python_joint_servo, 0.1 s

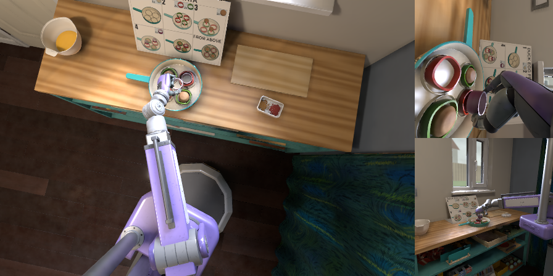R joints -41 81 20 -39 -37 -5, 587 346 92, 55 -39 -74, 58 81 0, 25, tips 15 15 122, 15 77 123, 7 33 70, -8 29 64, -17 31 56. Torso joints 691. Base. Camera 364 61 1105, 7 4 -100, 47 -88 0
arm.servo_j([-0.720, 1.409, 0.020, -0.689, -0.651, -0.089])
arm.gripper.move(0.025)
arm.move_thumb(0.015, 0.015, 0.122)
arm.move_index(0.015, 0.077, 0.123)
arm.move_middle(0.007, 0.033, 0.070)
arm.move_ring(-0.008, 0.029, 0.064)
arm.move_little(-0.017, 0.031, 0.056)
torso.move(0.691)
base.move(0.000, 0.000, 0.000)

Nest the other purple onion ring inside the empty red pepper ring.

arm.servo_j([-0.828, 1.401, 0.023, -0.790, -0.740, 0.085])
arm.gripper.move(0.010)
arm.move_thumb(0.015, 0.028, 0.120)
arm.move_index(0.016, 0.064, 0.122)
arm.move_middle(0.007, 0.032, 0.070)
arm.move_ring(-0.009, 0.029, 0.063)
arm.move_little(-0.016, 0.031, 0.057)
